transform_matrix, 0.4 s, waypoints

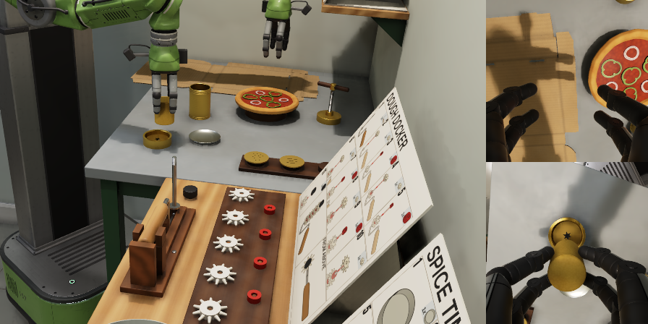R 462 -10 102, 0 0 -100, -80 60 0, 28, tips 18 -22 146, 18 21 146, -18 22 146, -18 -22 146. L 419 443 149, 0 0 -100, 49 -87 0, 71, tips 18 44 146, 18 -44 147, -18 -44 147, -18 43 147. Base. Camera 1425 -793 605, -59 66 -46, 72 69 6
right matrix: -0.596 -0.803 -0.003 0.462 -0.803 0.596 -0.003 -0.010 0.004 0.001 -1.000 0.102; gripper: 0.028; thumb: 0.018 -0.022 0.146; index: 0.018 0.021 0.146; middle: -0.018 0.022 0.146; ring: -0.018 -0.022 0.146
left matrix: 0.874 0.487 -0.001 0.419 0.487 -0.874 -0.002 0.443 -0.001 0.001 -1.000 0.149; gripper: 0.071; thumb: 0.018 0.044 0.146; index: 0.018 -0.044 0.147; middle: -0.018 -0.044 0.147; ring: -0.018 0.043 0.147
base: 0.000 0.000 0.000

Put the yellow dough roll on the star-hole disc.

right matrix: -0.596 -0.803 -0.004 0.451 -0.803 0.596 -0.003 -0.024 0.005 0.001 -1.000 0.077; gripper: 0.013; thumb: 0.018 -0.020 0.145; index: 0.018 0.019 0.145; middle: -0.018 0.017 0.145; ring: -0.018 -0.017 0.145
left matrix: 0.874 0.487 -0.001 0.419 0.487 -0.874 -0.001 0.442 -0.002 0.000 -1.000 0.149; gripper: 0.072; ring: -0.018 0.044 0.147
